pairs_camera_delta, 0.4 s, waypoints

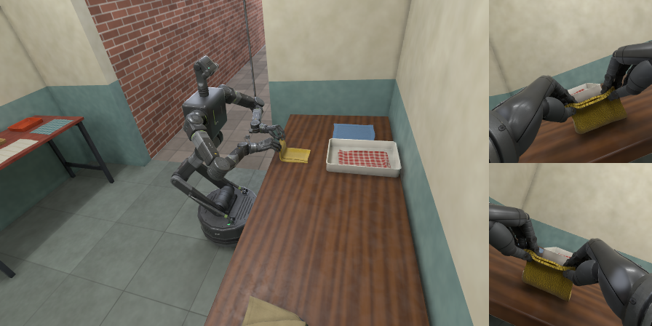R 212 -100 1639, 86 29 41, 50 -57 -65, 0, tips 15 37 125, 23 52 126, 2 53 126, -13 47 121, -28 49 109. L 241 -155 1708, 62 77 -19, -51 57 65, 0, tips 11 -39 125, 22 -51 126, 1 -52 127, -12 -43 120, -28 -49 109. Base. Camera 986, -13 -80 -58

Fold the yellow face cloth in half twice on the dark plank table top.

R: position x=+22 y=-8 z=-18 rotation rx=+2.1 ry=-4.9 rz=+6.1 grip=-1 thumb thumb_x=+4 thumb_y=+37 thumb_z=-19 index index_x=-4 index_y=-22 index_z=-11 middle middle_x=+2 middle_y=-12 middle_z=-6 ring ring_x=+0 ring_y=+1 ring_z=+0 little little_x=+0 little_y=+1 little_z=+0 | L: position x=+22 y=-9 z=-17 rotation rx=+2.6 ry=-4.7 rz=+5.9 thumb thumb_x=+8 thumb_y=-37 thumb_z=-19 index index_x=-3 index_y=+23 index_z=-11 middle middle_x=+4 middle_y=+14 middle_z=-8 ring ring_x=+0 ring_y=-1 ring_z=+0 little little_x=+0 little_y=-1 little_z=+0
